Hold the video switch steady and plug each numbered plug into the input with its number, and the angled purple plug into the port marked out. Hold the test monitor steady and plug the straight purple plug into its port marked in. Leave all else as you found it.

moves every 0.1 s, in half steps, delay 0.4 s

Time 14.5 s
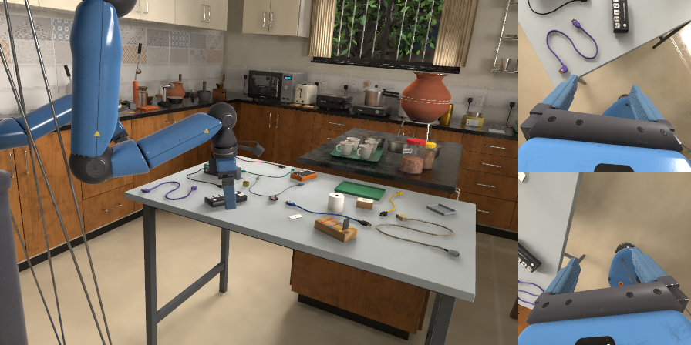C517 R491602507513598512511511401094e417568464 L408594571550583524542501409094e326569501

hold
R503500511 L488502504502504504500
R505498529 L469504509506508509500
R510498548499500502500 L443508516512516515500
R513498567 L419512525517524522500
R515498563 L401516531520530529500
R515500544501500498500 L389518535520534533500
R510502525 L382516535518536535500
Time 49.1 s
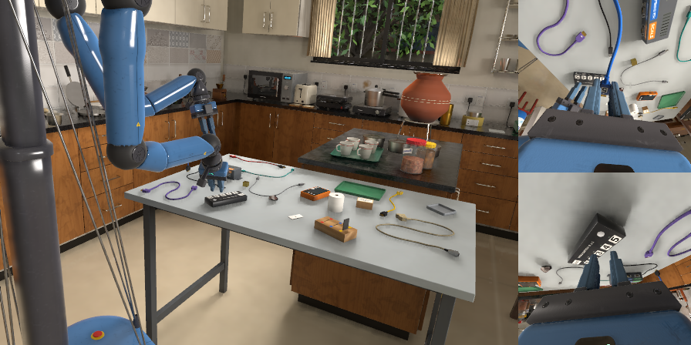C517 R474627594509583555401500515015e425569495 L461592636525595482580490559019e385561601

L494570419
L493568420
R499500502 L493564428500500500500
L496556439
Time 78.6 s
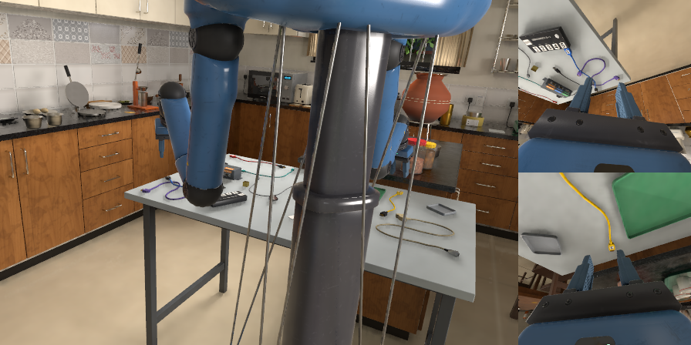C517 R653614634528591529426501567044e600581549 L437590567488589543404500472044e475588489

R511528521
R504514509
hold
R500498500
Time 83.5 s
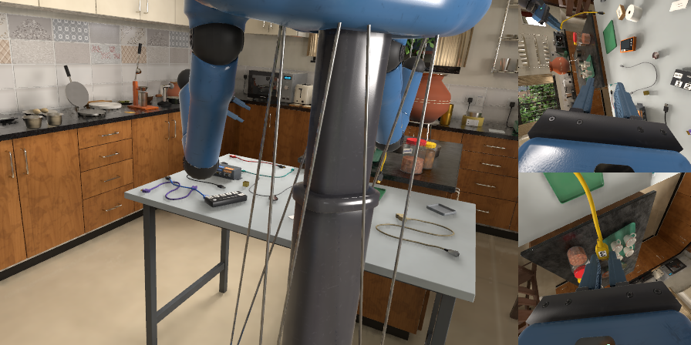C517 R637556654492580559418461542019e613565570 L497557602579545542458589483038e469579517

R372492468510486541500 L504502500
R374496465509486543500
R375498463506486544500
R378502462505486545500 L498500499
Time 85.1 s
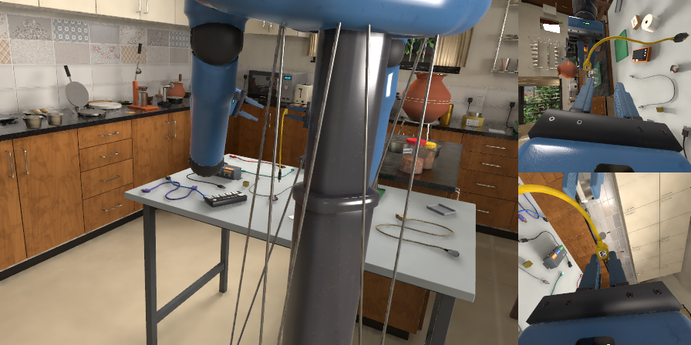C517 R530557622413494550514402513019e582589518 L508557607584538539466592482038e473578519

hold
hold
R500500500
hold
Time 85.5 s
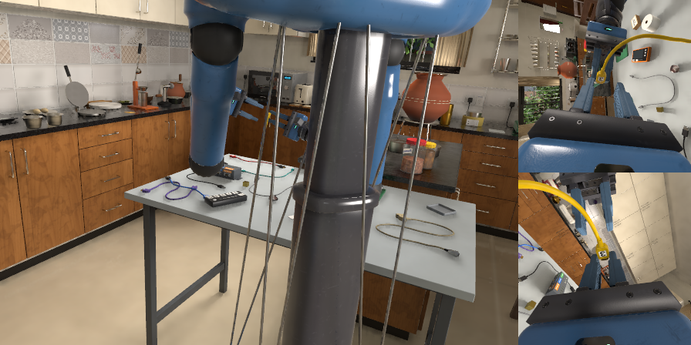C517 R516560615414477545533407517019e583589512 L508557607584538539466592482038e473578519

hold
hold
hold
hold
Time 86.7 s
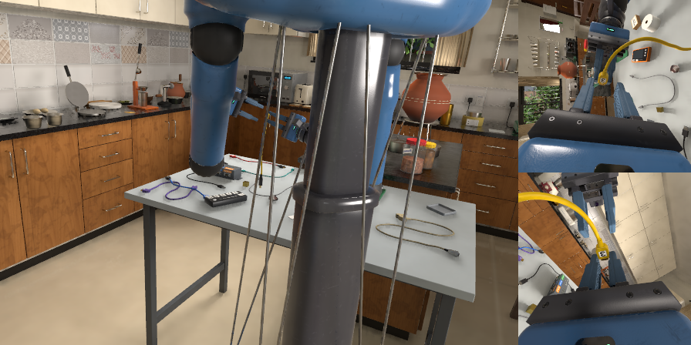C517 R516561615414477545534407517019e583589512 L508557607584538539466592482038e473578519

L516504508501500498500
L510502504
hold
L500500500
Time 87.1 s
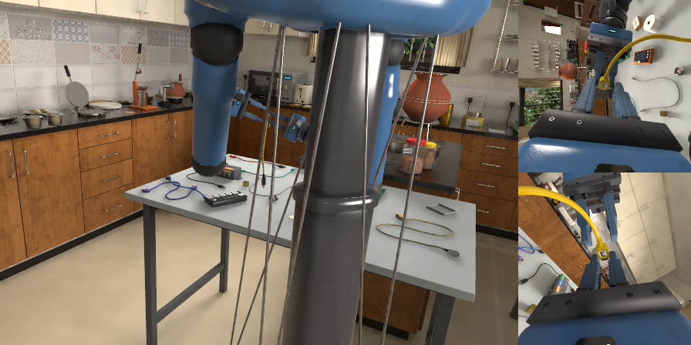C517 R516561615414477545534407517019e583589512 L512558609585537538466593483032e474578520

L500500500500500500468
hold
hold
hold
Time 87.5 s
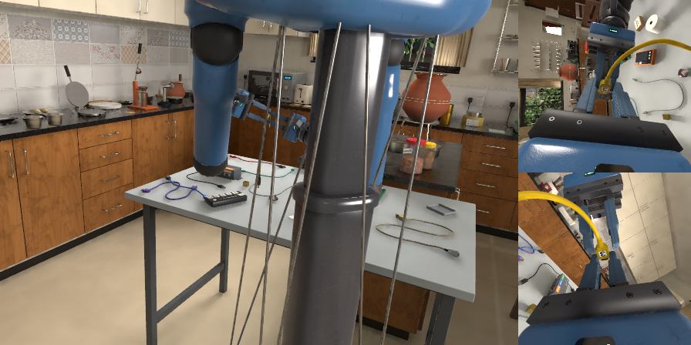C517 R516561615414477545534407517019e583589512 L515559610585537538467593484032e475578520

hold
hold
hold
hold
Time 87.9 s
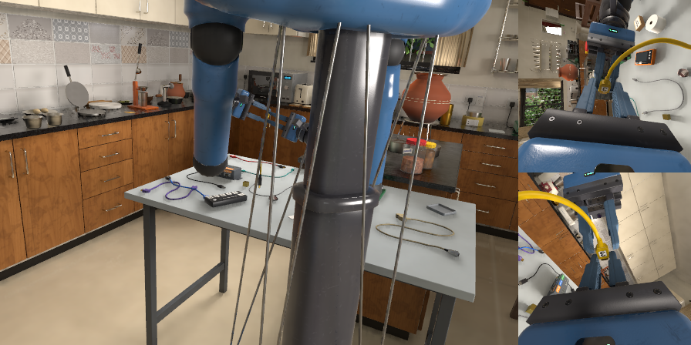C517 R516561615414477545534407517019e583589512 L515559610585537538467593484029e475578520

hold
hold
hold
hold
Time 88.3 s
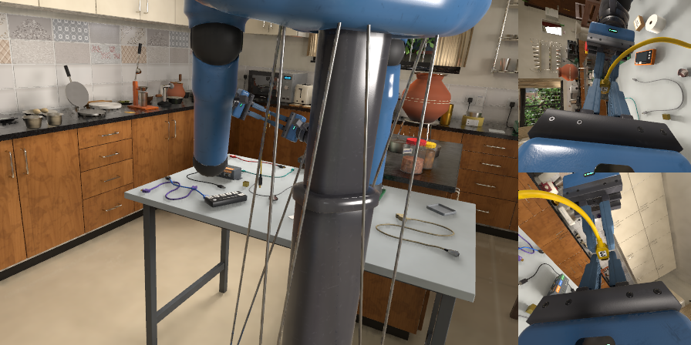C517 R516561615414477545534407517019e583589512 L515559610585537538467593484019e475578520

hold
hold
hold
hold
hold
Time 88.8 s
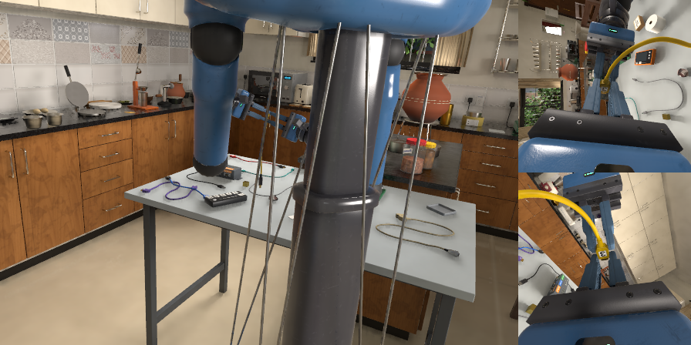C517 R516561615414477545534407517019e583589512 L515559610585537538467593484019e475578520

hold
R500500500500500500517
hold
hold
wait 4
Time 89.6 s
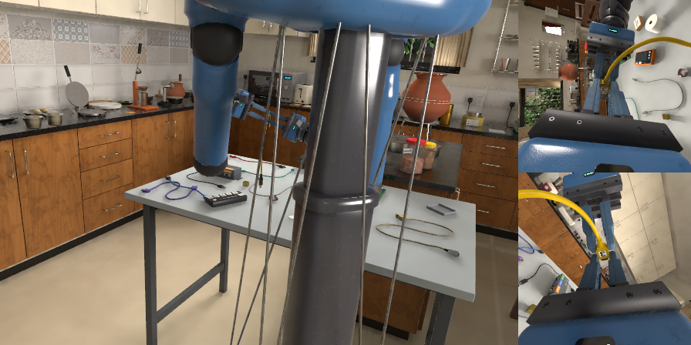C517 R516561615414477544534407517020e583589512 L515559610585537538467593484019e475578520

hold
R505500496
R519504488
R538510481501498498500
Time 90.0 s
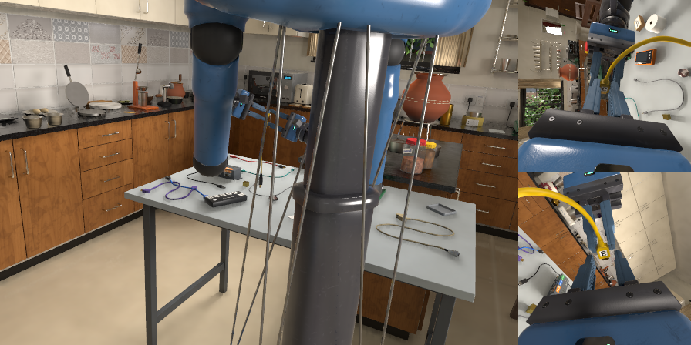C517 R516561615414477545534407517036e583589512 L515559610585537538467593484019e475578520

R552518473504498493500
R550522477511498486500 L501500498501500503500
R520524494521496470500 L500502500502502508500
R492526509528494458500 L498502503505502515500
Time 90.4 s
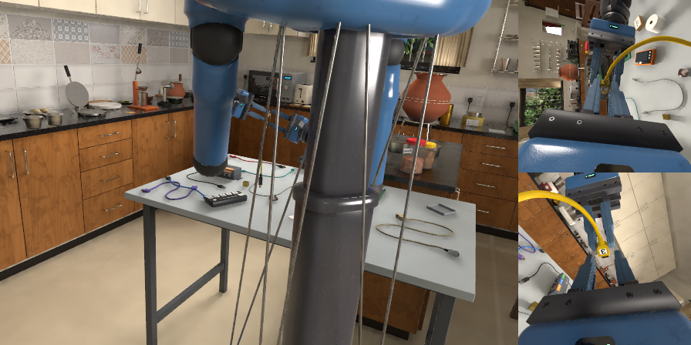C517 R519562614413477544533407517036e583589511 L515559610585537538467593484019e475578520

R483524516532494456500 L496506507508504526500
R485526517532492456500 L496510510510504534500
R488526516530490455500 L496510510514506539500
R488526516530490455500 L495510509513508543500
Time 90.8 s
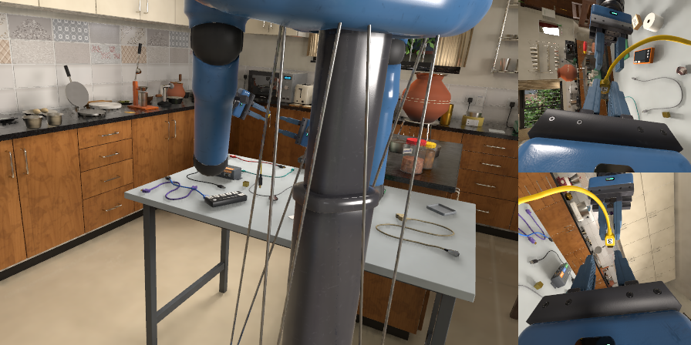C517 R526567610409487540517402506036e582589507 L515559610584540538463592485019e475578520

R488524516532488456500 L493510507512508545500
R488526516532486456500 L492510509510508544500
R488528519530484455500 L491512511510508544500
R488530519529482457500 L488512512510510544500
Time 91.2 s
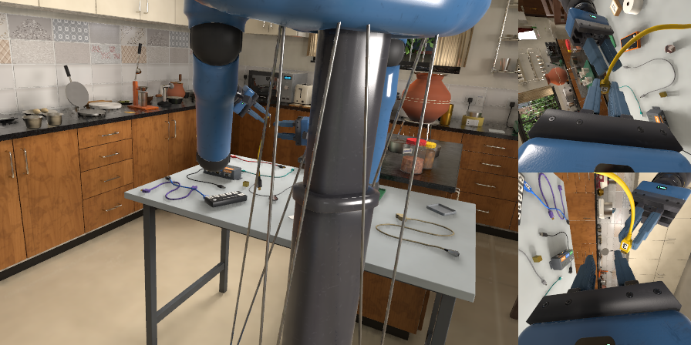C517 R523573614406510534483403482036e582589517 L514562612572557539439579495019e477576524

R488530519528482458500 L485512512509512543500
R489530521528480458500 L485512517508514545500
R490534524528478458500 L481514523508516545500
R490538527526478457500 L477514530507516542500
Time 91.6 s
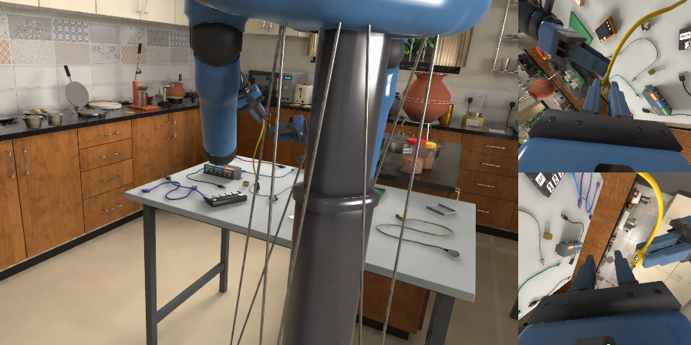C517 R520579618410534528457421457036e581589526 L512564614552575541416554506019e481572529

R488542530526476457500 L478512531505516538500
R485550536527472460500 L480508528503516533500
R482562548526468462500 L486506519501512522500
R480570556525466464500 L491502511501508514500
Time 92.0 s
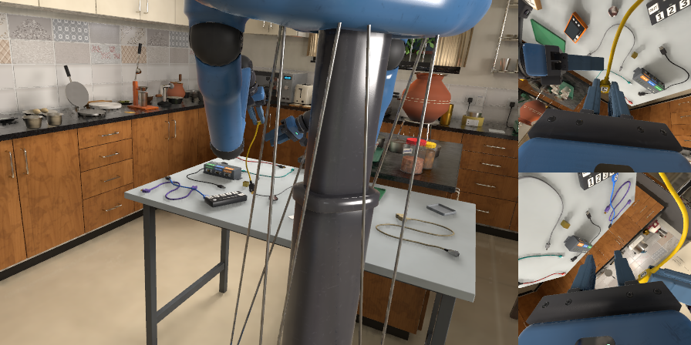C517 R518587623420555524445449434036e578587536 L508568619529586541405523519019e486569534

R479568560523466467500
R483558558517470473500
R489542545512478481500
R494524529507486488500
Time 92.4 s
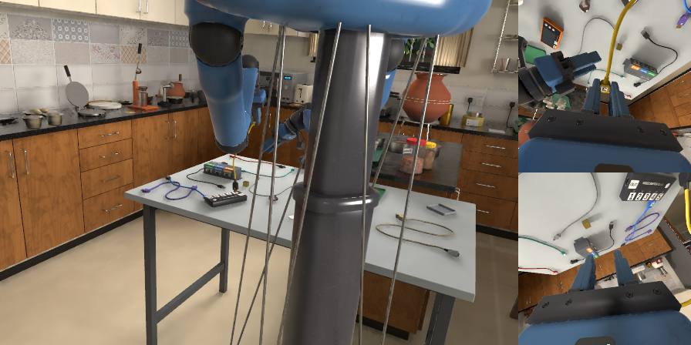C517 R514599633435573521452481415036e574584547 L504570624514590540404502529019e488565538

R499510513
R501500503501500498500
hold
hold
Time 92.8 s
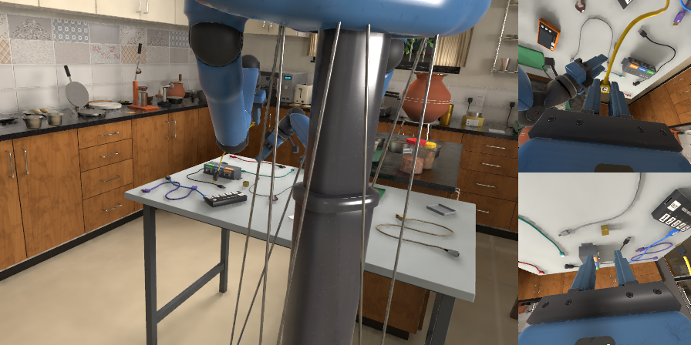C517 R510611644445582516469498405036e568578559 L504570625513590541405500530019e489565538

hold
hold
hold
B500501499
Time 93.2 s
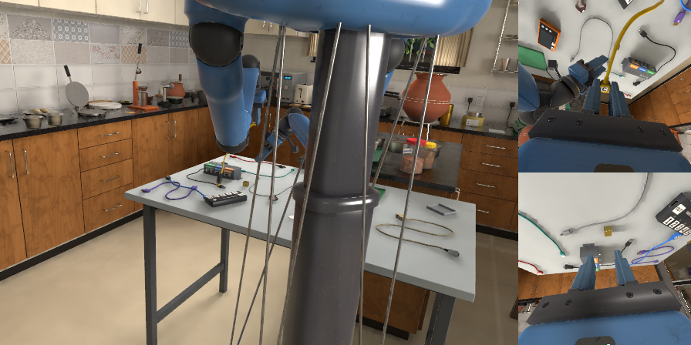C517 R510612645446583517470500404036e567576561 L504569625513590541405500530019e489565538

B502507495
B505515489
B508523482
B510530477
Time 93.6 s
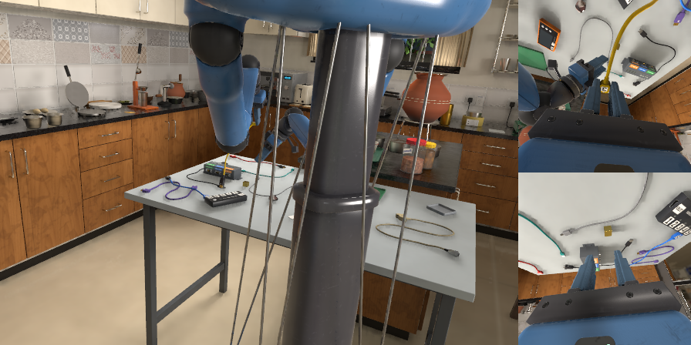C517 R510612645446583517470500405036e567577561 L504570625513590540405500530019e489565538

B513537472
B515544466
B517549461
B519553458
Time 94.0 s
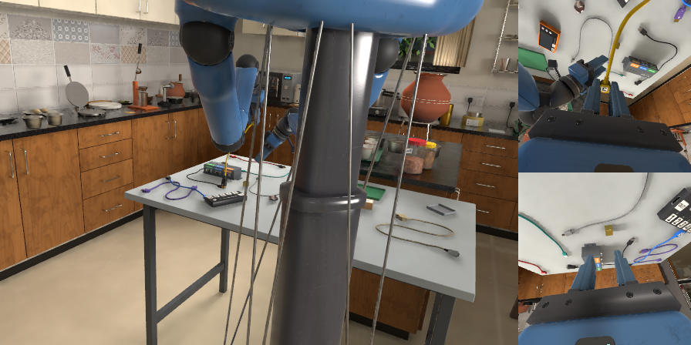C517 R510612646447583519466500406036e564577559 L503569626515591540406500534019e485565539

B521558455
B522561452
B523563450
B524564450
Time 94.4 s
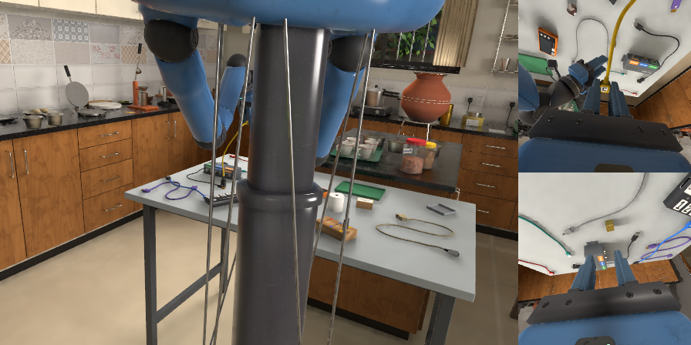C517 R507612647449583525456500410036e552577556 L497569628519590538410500544019e471565544

B524564450
B523563450
B522561451
B521558454
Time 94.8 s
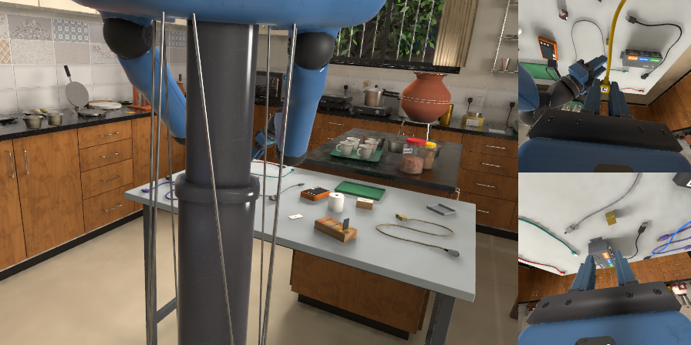C517 R503612650454583532443500418036e534577553 L491569633525590535418500557019e453565553

B519554458
B517550461
B515544465
B513538470
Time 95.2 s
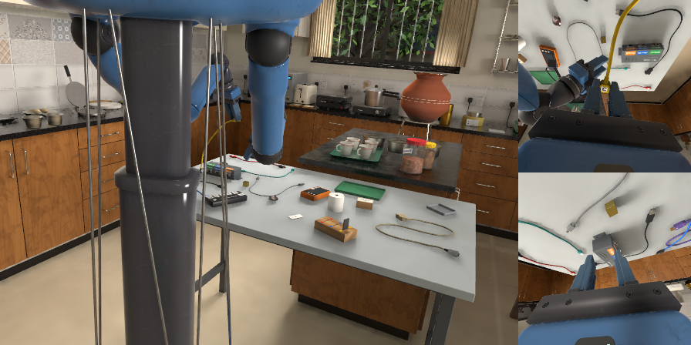C517 R500612654459583539431500428036e516577553 L485569638530590531428500569019e436565566

B511531476
B508524482
B505516488
B502508494
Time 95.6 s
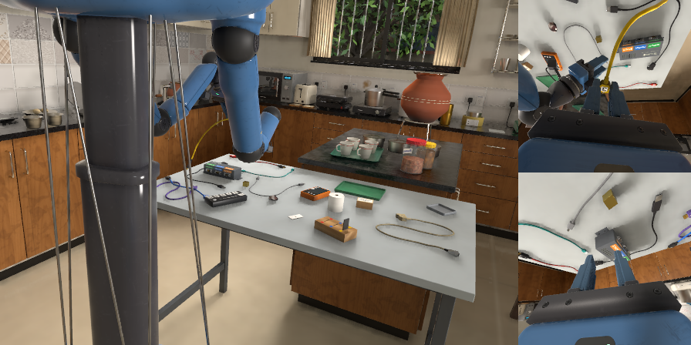C517 R498612657464583543423500436036e501577555 L481569643533590527436501577019e423565577

B500503497
B499505494
B499511489
B499517484
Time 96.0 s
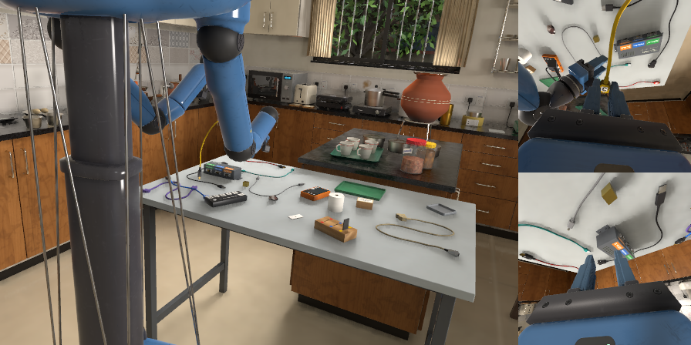C517 R497612659466583545420500440036e494577557 L480570646535590525440501580019e418565584

B498522479
B497527474
B497532469
B497536464
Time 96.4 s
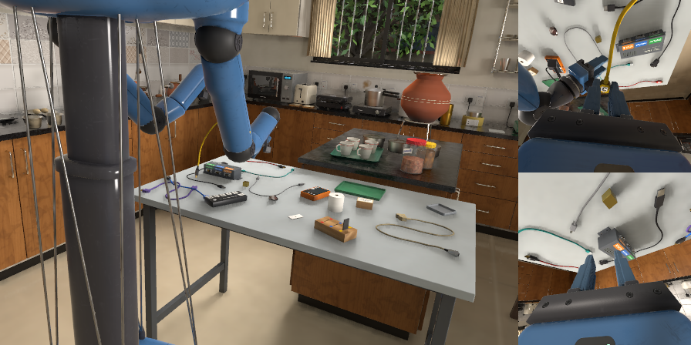C517 R499612656467583546418499442036e493577556 L481570644535591524442500582019e416565584

B497540460
B497544456
B497549452
B497553448
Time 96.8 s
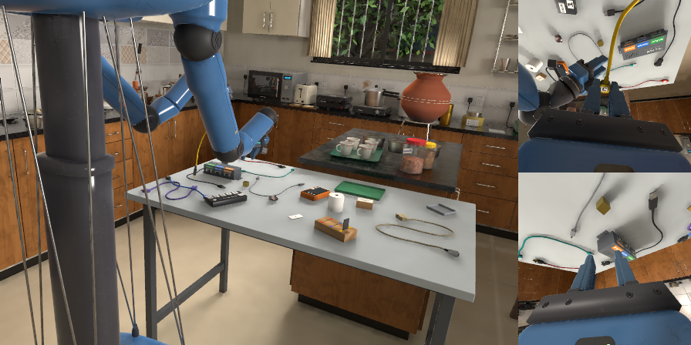C517 R498612652471583548414500449036e485577552 L479569641537590521450500586019e411565587

B497556445
B497558443
B496560440
B496562438
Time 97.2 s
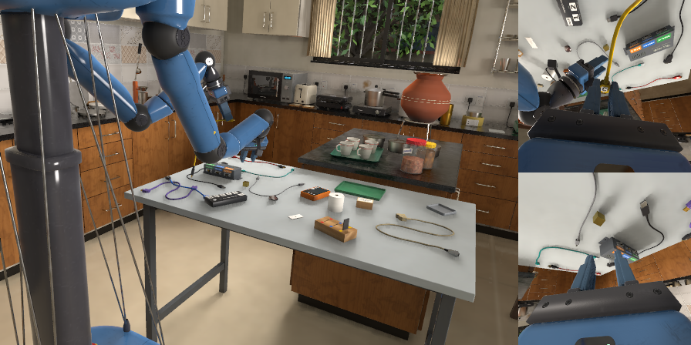C517 R498612644478583552407500462036e471577547 L478570636539591516463500593019e403565591

B497564437
B497565436
B497566435
B497566434
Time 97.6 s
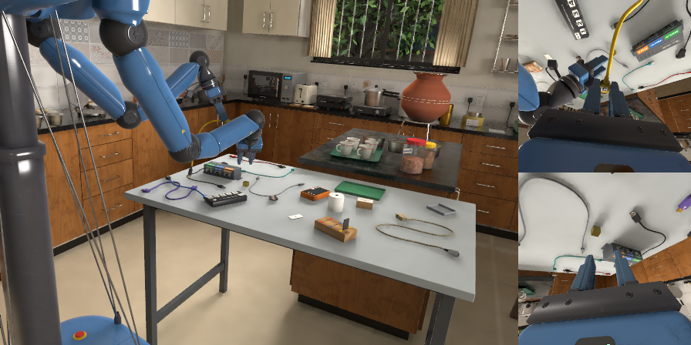C517 R496612634488583555402500480036e452577544 L475569630542590508480500598019e393565599

B497566435
B496564436
B496563437
B496562439
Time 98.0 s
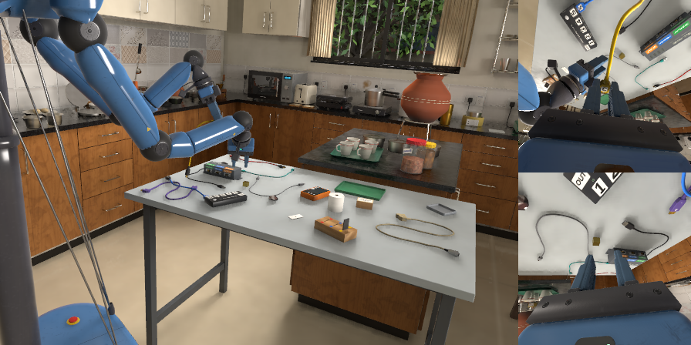C517 R492612624500583556400500500036e431577544 L470569624543590500500500600019e384565610

B497560441
B497557443
B497554447
B496551450
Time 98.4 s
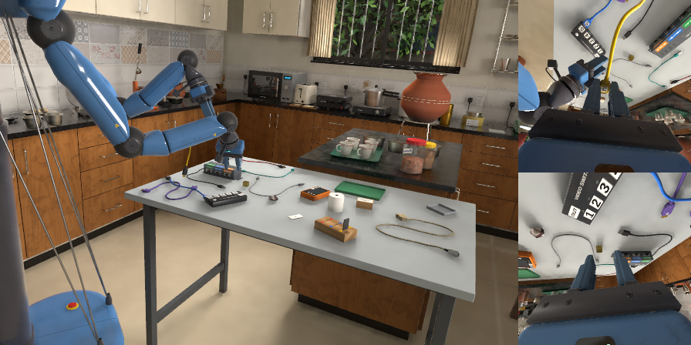C517 R485612614511583555402500519036e410577548 L464569619542590491520500598019e377565623

B497548453
B497543457
B497539461
B497534465
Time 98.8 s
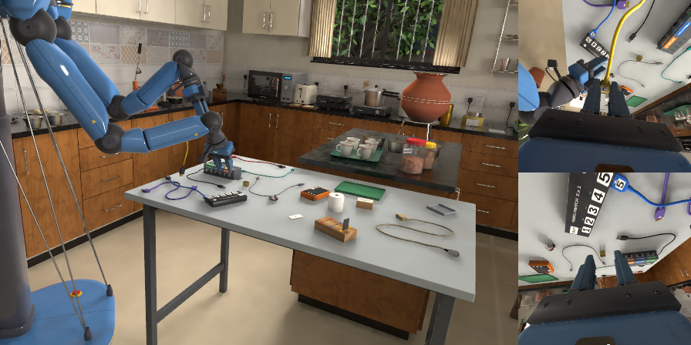C517 R479612608520583552407500536036e393577555 L459569616540590484536500593019e374565635

B497530470
B498525476
B498520481
B499514485
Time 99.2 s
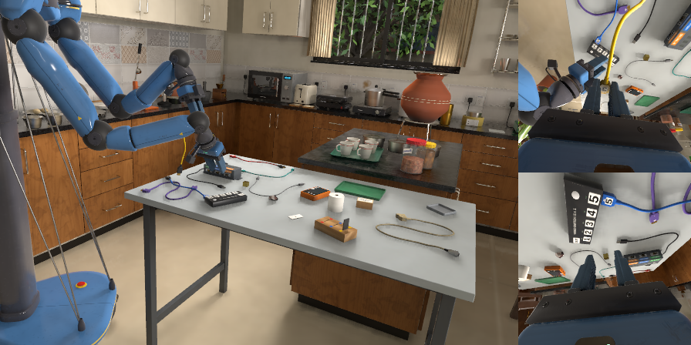C517 R473612603527583549412500548036e380577563 L454569614537590479548500588019e372565644

B499509491
B500504496
B502506494
B508515485
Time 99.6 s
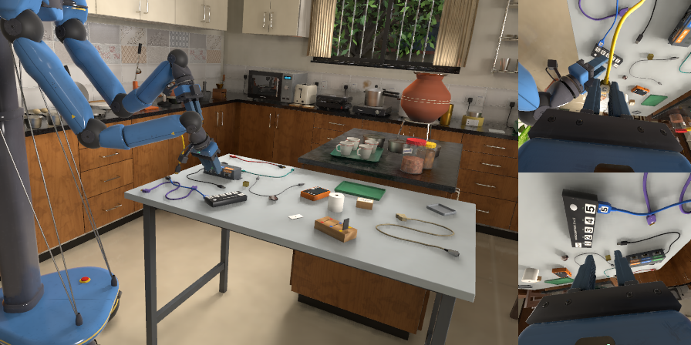C517 R470612601530583547416500554036e374577568 L452569613536590476554500584019e372565650

B514528474
B520538464
B524545456
B527550451
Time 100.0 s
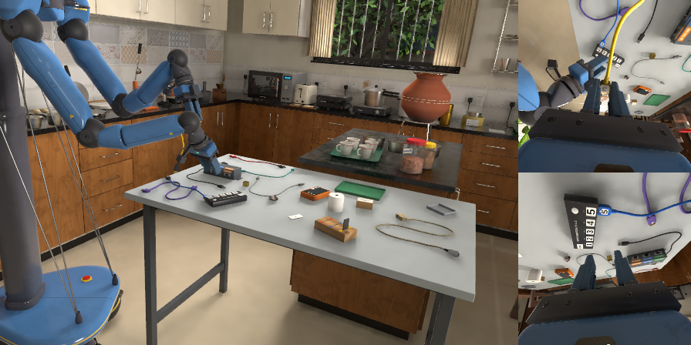C517 R469612600531583547417500556036e372577570 L452569612535590476556500583019e373565651

B528553448
B529553447
B527549451
B524543457
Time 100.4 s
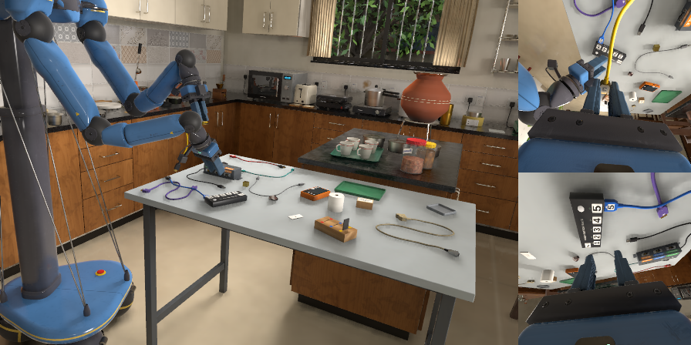C517 R474611599537583542424500566036e374577579 L458569613532590472566500575019e383565660

B519535464
B513526474
B507515486
hold
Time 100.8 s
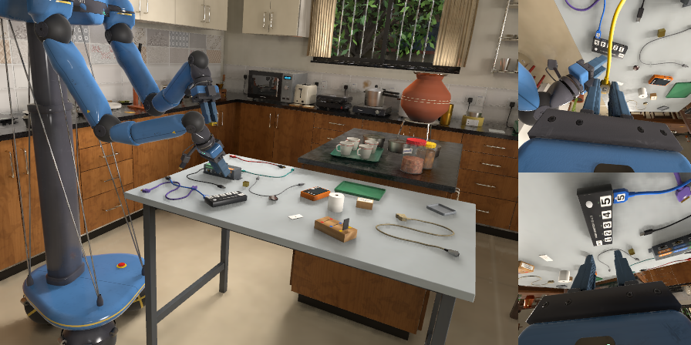C517 R480612596543583536436500576036e377577592 L466570612527590467577500564019e399565670

hold
hold
hold
hold
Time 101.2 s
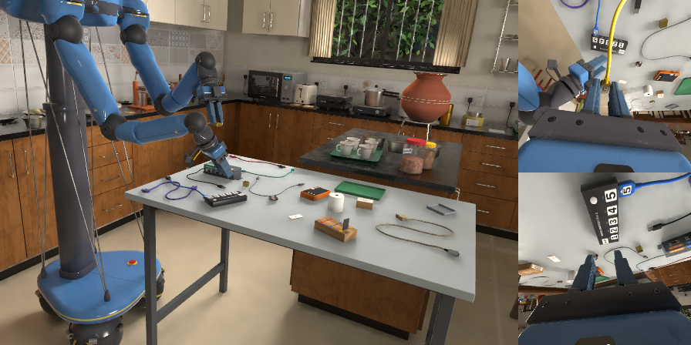C517 R482612594545583533441500581036e380577598 L470570612525590465581501559019e408565674

hold
hold
hold
hold
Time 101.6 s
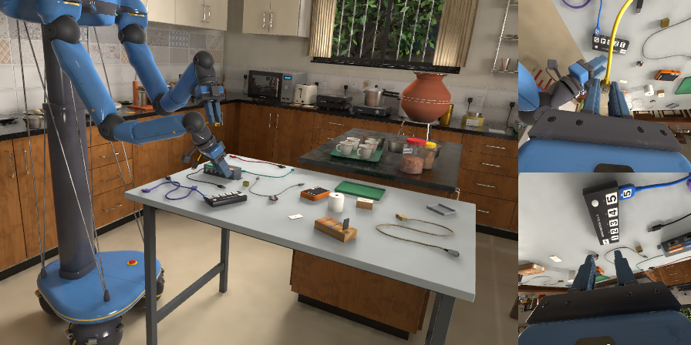C517 R481612593545583534441500581036e380577598 L469569611525590465581500559019e408565674

hold
hold
hold
hold
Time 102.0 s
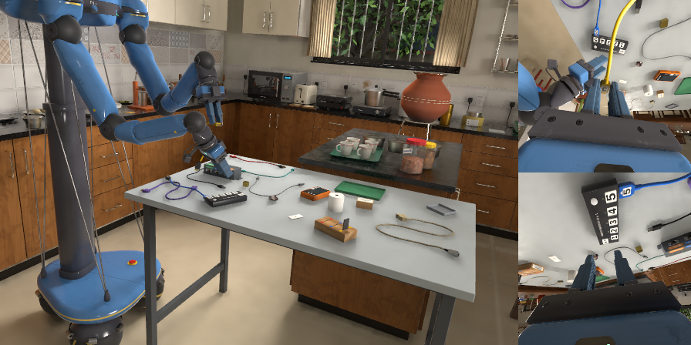C517 R482612594545583533441500581036e380577598 L469569611525590465581500559019e408565674

hold
hold
hold
hold
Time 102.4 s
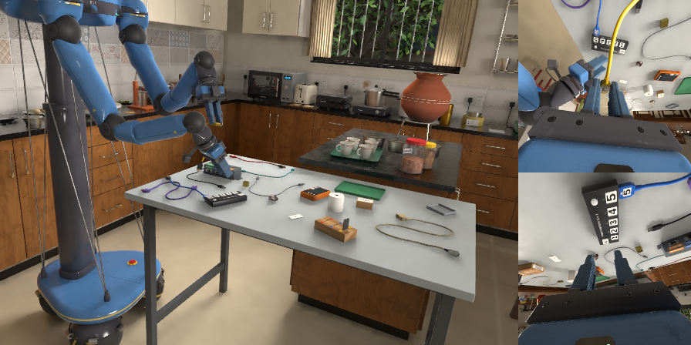C517 R482612594545583533441500581036e380577598 L469570611525590465581500559019e408565674

hold
hold
hold
hold
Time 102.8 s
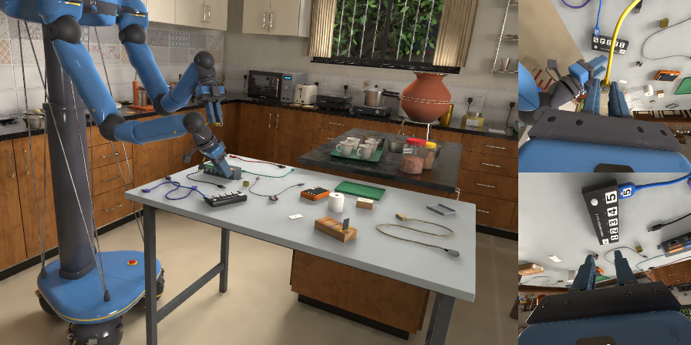C517 R482612594545583533441500581036e380577598 L469569611525590465581500559019e408565674

hold
hold
hold
hold
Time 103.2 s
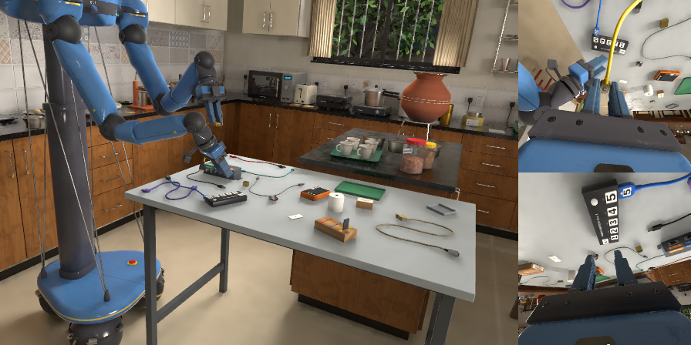C517 R482612594545583533441500581036e380577598 L469570611525590465581500559019e408565674

hold
hold
hold
R500514500500500500493 L484498511494500499500
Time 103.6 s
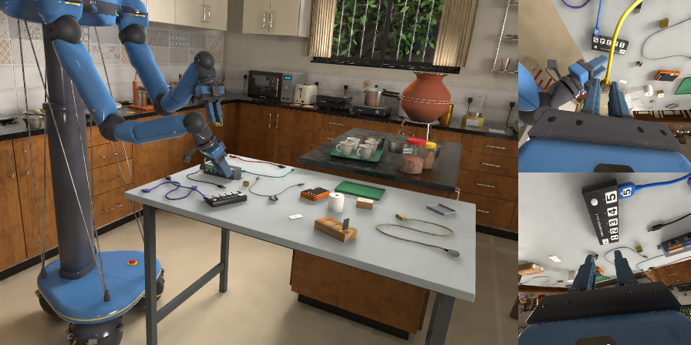C517 R482612594545583533441500581036e380577598 L469570611525590465581500559019e408565674

R502532501500500500482 L469502523490500496500
R502548504 L464532532497500498500
R502556504498500499485 L467564534504498500500
R502548501 L481596523506498501500
R502534501500500500500 L495614509506500501500
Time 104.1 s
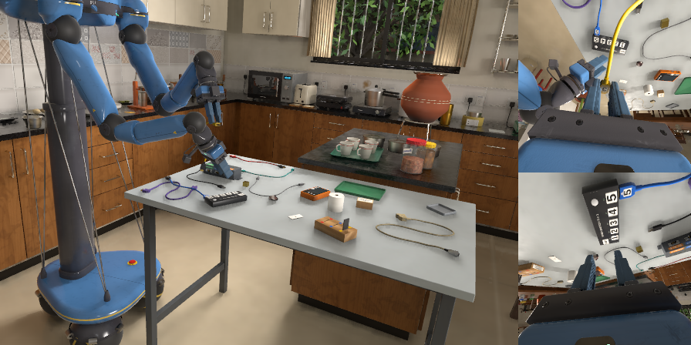C517 R482613593545583534441500581036e380577598 L468569612525590464581501559019e407567676

R503518499 L503620499
L509618494502500501500
L518612485
L526606481
